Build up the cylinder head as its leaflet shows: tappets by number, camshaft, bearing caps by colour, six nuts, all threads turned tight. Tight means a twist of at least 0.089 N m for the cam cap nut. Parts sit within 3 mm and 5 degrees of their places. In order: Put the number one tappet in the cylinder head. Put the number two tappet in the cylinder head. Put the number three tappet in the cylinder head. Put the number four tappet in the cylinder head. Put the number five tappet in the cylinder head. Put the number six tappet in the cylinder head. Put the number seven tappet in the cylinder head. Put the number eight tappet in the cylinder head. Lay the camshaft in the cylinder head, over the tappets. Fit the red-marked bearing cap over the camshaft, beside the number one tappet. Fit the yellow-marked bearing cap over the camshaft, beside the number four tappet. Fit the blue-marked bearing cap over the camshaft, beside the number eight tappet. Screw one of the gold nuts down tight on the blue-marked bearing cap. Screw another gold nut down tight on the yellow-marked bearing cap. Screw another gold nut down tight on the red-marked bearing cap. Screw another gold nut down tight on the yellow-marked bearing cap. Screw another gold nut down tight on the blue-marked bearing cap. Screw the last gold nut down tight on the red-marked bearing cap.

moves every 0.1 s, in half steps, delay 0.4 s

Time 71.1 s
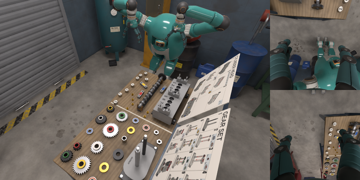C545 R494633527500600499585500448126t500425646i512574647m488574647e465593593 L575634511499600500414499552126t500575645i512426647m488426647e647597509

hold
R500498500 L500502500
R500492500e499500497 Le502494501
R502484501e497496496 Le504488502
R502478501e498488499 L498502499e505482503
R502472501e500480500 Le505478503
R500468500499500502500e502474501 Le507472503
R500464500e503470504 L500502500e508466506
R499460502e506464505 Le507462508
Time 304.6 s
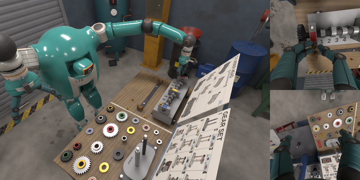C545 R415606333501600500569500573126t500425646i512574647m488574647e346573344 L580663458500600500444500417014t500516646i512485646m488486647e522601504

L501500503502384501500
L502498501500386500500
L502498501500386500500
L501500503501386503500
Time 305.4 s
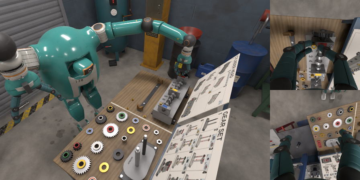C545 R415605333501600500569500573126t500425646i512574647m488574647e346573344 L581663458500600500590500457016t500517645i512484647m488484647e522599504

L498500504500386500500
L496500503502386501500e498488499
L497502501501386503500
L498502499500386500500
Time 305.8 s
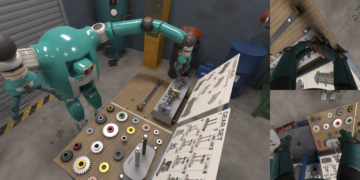C545 R415605333501600500569500573126t500425646i512574647m488574647e346573343 L581663459500600500591500541016t500517645i512484647m488484647e522599504

L498506499502386501500
L498502499502394501500
L498502499500434500500
L500500500500476500500
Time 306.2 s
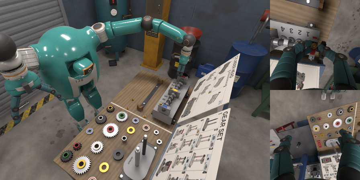C545 R415605333501600500569500573126t500425646i512574647m488574647e346573344 L580663459500600500529500596016t500517645i512484647m488484647e521597504

hold
hold
L500500500500484500500t500496500i500505500m500504500
L500500500499468502500t500495500m500505500
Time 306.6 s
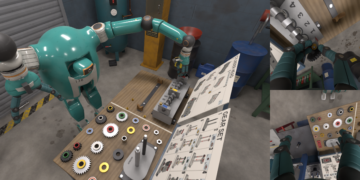C545 R415605333501600500569500573126t500425646i512574647m488574647e346573344 L580664459500600500468500595016t500517645i512484647m488484647e521596504

L500500500499468502500t500495500i500506500m500505500
L500500500500474500500t500495500i500506500m500505500
Lt500495500i500506500m500505500
L500500500500508500500t500501500i500500499m500505500
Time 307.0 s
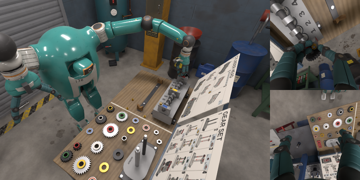C545 R415605333501600500569500573126t500425646i512574647m488574647e346573344 L580664459500600500460500591012t500515645i512486647m488485647e521596504

L502500501500554500500t500501499m500506500
L502502501498596499500t500495498i500505498m500502499
L502502501498616499500t500490497i500509498m500503498
L501500503499618497500t500488496i500511497m500503498e502500501
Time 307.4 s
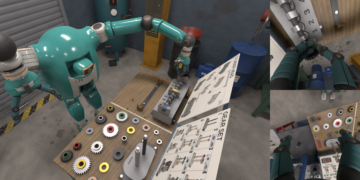C545 R415605333501600500569500573126t500425646i512574647m488574647e346573344 L580664459500600500447500585004t500511646i512491648m488491647e521596504

L502500501499618497500m500505498
L503500499498620499500m500506497
L503500499500620500500
L501500498501618498500
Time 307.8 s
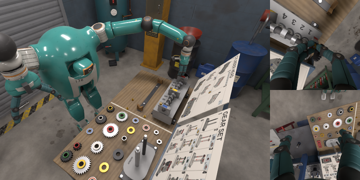C545 R415605333501600500569500573126t500425646i512574647m488574647e346573344 L581664459500600500515500599002t500511646i512491647m488492647e522597504

L500500500499618497500
L500500500498620499500
L500500500498618499500
L500500500498618499500
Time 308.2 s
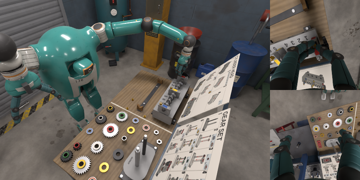C545 R415606333501600500569500573126t500425646i512574647m488574647e346573344 L581664459500600500587500550001t500510646i512491647m488493646e522598504

L500500500499620497500e501498498
L500500500499618497500
L499500502499618497500
L501500503498618499500
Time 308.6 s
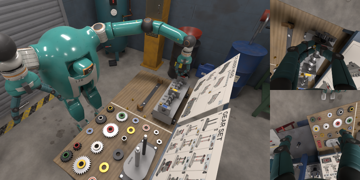C545 R415606333501600500569499573126t500425646i512574647m488574647e346573344 L581664458500600499593500464001t500510646i512492647m488493646e522600504

L501500503500620500500
L501500503499618497500
L501500503499618497500
L501500503498618499500
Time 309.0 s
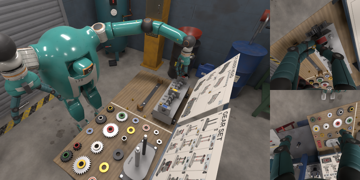C545 R415605333501600500569499573126t500425646i512574647m488574647e346573344 L580664458500600499530499404001t500510646i512492647m488493646e522600504

L501500503498618499500
L501500503498618499500
L501500503499618497500m500504498e500496504
L501500503499618497500
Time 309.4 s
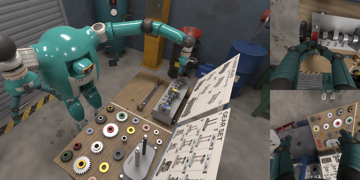C545 R415605333501600500569499573126t500425646i512574647m488574647e346573344 L580664458500600500444500417001t500511646i512492647m488493646e522601505

L503500504498618499500
L503500504498610499500
L502500501498570499500
hold
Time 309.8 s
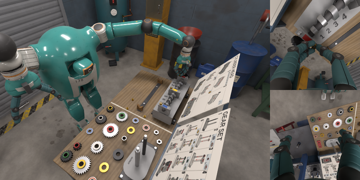C545 R415606333501600500569499573126t500425646i512574647m488574647e346573344 L580664458500600500400500492001t500511646i512492647m488493646e522602506

hold
hold
L501500498502452501500t500495498i500504498m500502499
L501500498502404501500t500499500i500501500m500501500
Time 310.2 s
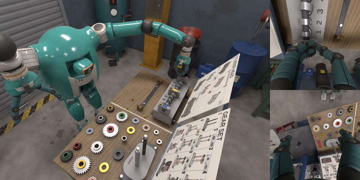C545 R415605333501600500569500573126t500425646i512574647m488574647e346573344 L580664459500600499416500553001t500511646i512492647m488493646e522602506

L502498496502388501500t500502500i500498500m500499500
L501498498502386501500t500503500i500497500m500497500
L503498499502386501500t500503500i500495500m500496500e497490496
L503496499500386500500t500505499i500491500m500493500
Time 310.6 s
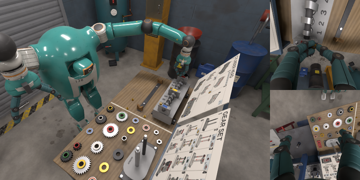C545 R415605333501600500569500573126t500425646i512574647m488574647e346573344 L580664459500600500405500531002t500511646i512492647m488493646e522602506

L502496496500386500500t500504499
L501500498502386501500t500502499i500496499
L500502500501386503500i500500499
L502500501501386503500t500499500
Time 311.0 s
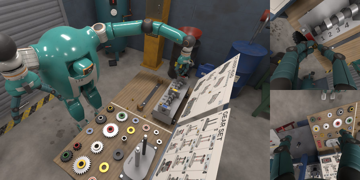C545 R415605333501600500569500573126t500425646i512574647m488574647e346573344 L580664458500600500414500449010t500516647i512488647m488489646e522601505

L502500501502386501500
L503500499502388501500
L502500501502388501500
L501500503502386501500e498490499
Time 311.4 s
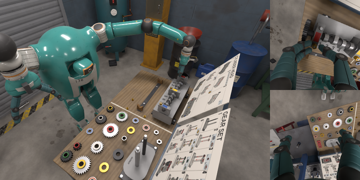C545 R415606333501600500569500573126t500425646i512574647m488574647e346573344 L581663458500600500484499401017t500518646i512484646m488484646e522601504

L501500503502386501500
L501500503500386500500
L499500502500386500500
L499498502502386501500
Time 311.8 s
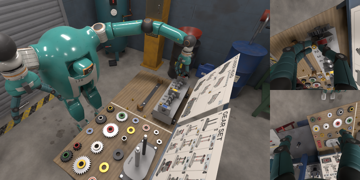C545 R415606333501600500569500573126t500425646i512574647m488574647e346573344 L581664458500600500563500423016t500517646i512484646m488484646e522600504

L499500502501386503500
L499500502501386503500
L499500502502386501500
L497500501502386501500
